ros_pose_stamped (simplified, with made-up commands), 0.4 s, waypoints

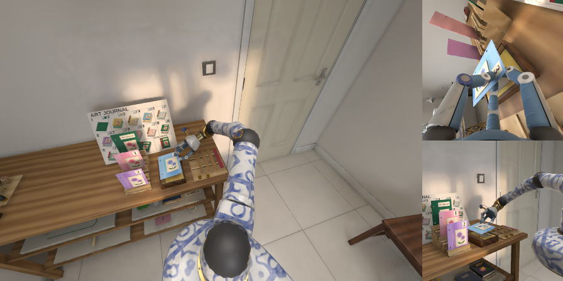R 578 -141 910, 21 87 -45, -18 -42 -89, 8, tips 0 -2 142, 14 9 147, -13 10 147. Base. Camera 3 98 1601, 55 -46 -70, -65 -76 0
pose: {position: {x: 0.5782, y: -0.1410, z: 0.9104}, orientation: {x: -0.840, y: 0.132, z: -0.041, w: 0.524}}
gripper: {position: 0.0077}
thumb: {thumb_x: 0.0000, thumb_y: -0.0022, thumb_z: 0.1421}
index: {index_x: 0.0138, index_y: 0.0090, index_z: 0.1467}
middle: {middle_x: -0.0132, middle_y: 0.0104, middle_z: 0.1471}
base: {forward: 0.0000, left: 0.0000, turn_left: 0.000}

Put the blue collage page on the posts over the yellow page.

pose: {position: {x: 0.5781, y: -0.1408, z: 0.9018}, orientation: {x: -0.840, y: 0.132, z: -0.041, w: 0.524}}
gripper: {position: 0.0000}
thumb: {thumb_x: 0.0000, thumb_y: 0.0074, thumb_z: 0.1360}
index: {index_x: 0.0114, index_y: 0.0000, index_z: 0.1438}
middle: {middle_x: -0.0108, middle_y: 0.0014, middle_z: 0.1445}
base: {forward: 0.0000, left: 0.0001, turn_left: 0.000}
